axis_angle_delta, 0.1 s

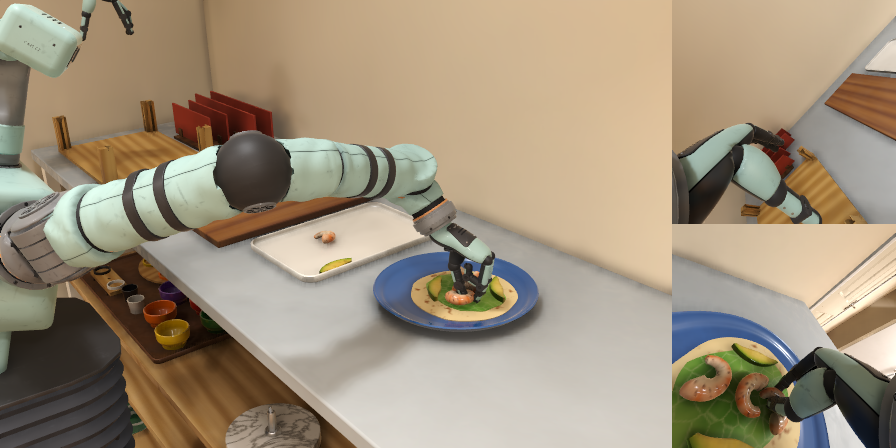R 623 -494 24, 0 0 -100, 38 -93 0, 2, tips 13 28 104, 14 47 106, 6 38 52. L 425 367 346, 0 0 -100, -100 0 0, 81, tips 13 10 103, 18 -89 104, 3 -90 105. Base. Camera -76 -1178 552, 52 76 -39, 82 -58 -5

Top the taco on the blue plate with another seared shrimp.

right position: 0.0 0.0 0.0; gripper: 0.0; thumb: 0.0 0.1 0.0; index: 0.0 -0.1 0.0; middle: 0.0 0.0 0.0
left position: 0.0 0.0 0.0
base: 0.0 0.0 0.0
